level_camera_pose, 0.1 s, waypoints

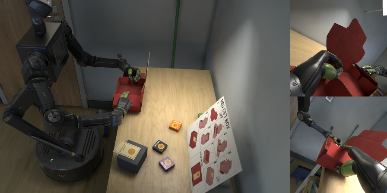R -106 1053 1072, 11 85 52, 18 -53 83, 84, tips 15 38 125, 25 134 107, 4 139 114, -10 38 59, -21 38 55. L -59 1037 1309, -5 14 -99, -95 29 9, 0, tips 18 -44 122, 24 -58 125, 7 -60 125, -10 -41 65, -22 -40 59. Base. Camera 1888, 1 67 74, 100 -2 0
R473763518511585552518447583084t500500500i500500500m500500500r500500500l500500500 L485759577495514401405529509000t500500500i500500500m500500500r500500500l500500500 B500500500

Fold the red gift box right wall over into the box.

R473764521512584553520446582082t501501500i500503498m500499500r500500499l500500501 L485762577495513401404528509007t497508501m499501500
